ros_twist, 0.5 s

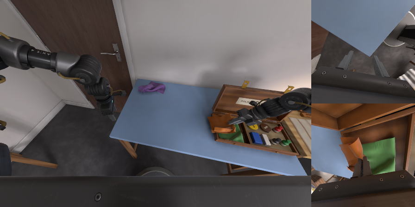R 427 -466 75, 9 41 -91, -18 -89 -41, 3. L 443 234 152, 0 0 -100, -99 -17 0, 57. Base. Head 0 52. Camera 126 0 648, 62 0 -78, 0 -100 0

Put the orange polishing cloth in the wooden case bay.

right_twist: {linear: {x: -0.015, y: -0.076, z: -0.037}, angular: {x: 0.15, y: -0.03, z: 0.01}}
right_gripper: {position: 0.000}
left_twist: {linear: {x: 0.000, y: 0.000, z: 0.000}, angular: {x: 0.00, y: 0.00, z: 0.00}}
left_gripper: {position: 0.057}
cmd_vel: {linear: {x: 0.000, y: 0.000}, angular: {z: 0.000}}
head: {pan: 0.00, tilt: 0.00}
